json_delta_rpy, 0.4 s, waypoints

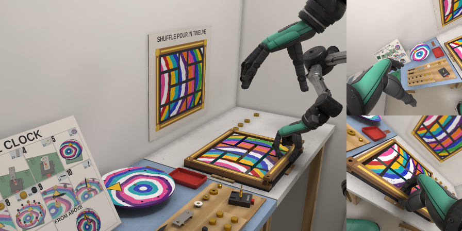R 324 -102 47, 1 1 -100, 96 -28 1, 17, tips 15 31 124, 23 62 125, 7 62 125, -10 42 56, -22 42 51. L 376 309 386, 0 0 -100, -100 0 0, 96, tips 15 12 123, 21 -106 124, 4 -106 125, -13 -107 122, -28 -104 102. Base. Camera 364 1119 574, 26 -91 -32, -96 -28 1

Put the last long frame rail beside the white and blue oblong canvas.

{"right": {"position": {"x": -0.6, "y": 0.4, "z": -6.5}, "grip": 0.02, "thumb": {"thumb_x": 1.8, "thumb_y": 20.3, "thumb_z": -6.7}, "index": {"index_x": -1.3, "index_y": -10.0, "index_z": -3.1}, "middle": {"middle_x": -0.7, "middle_y": -10.8, "middle_z": -4.8}, "ring": {"ring_x": -0.1, "ring_y": 0.2, "ring_z": -0.1}, "little": {"little_x": 0.4, "little_y": 0.0, "little_z": -0.1}}, "left": {"position": {"x": 0.0, "y": 0.1, "z": 0.0}}}
